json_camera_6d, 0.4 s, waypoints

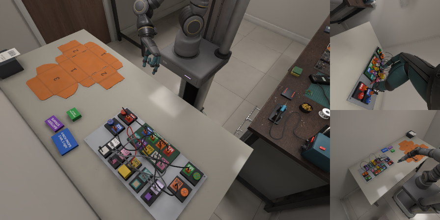R -65 -171 707, -31 80 51, 63 57 -52, 34, tips 12 8 104, 13 72 106, 6 36 62. Base. Camera 696, 5 -57 -82
{"arm": {"position": [-0.065, -0.171, 0.707], "rotation": [0.712, -0.161, 0.683, 0.630, 0.575, -0.522], "gripper": 0.034, "thumb": [0.012, 0.008, 0.104], "index": [0.013, 0.072, 0.106], "middle": [0.006, 0.036, 0.062]}, "base": [0.000, 0.000, 0.000]}

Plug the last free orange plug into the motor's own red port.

{"arm": {"position": [-0.064, -0.178, 0.701], "rotation": [0.719, -0.180, 0.671, 0.629, 0.580, -0.518], "gripper": 0.059, "thumb": [0.012, -0.010, 0.103], "index": [0.013, 0.089, 0.104], "middle": [0.006, 0.036, 0.062]}, "base": [0.000, 0.000, 0.000]}
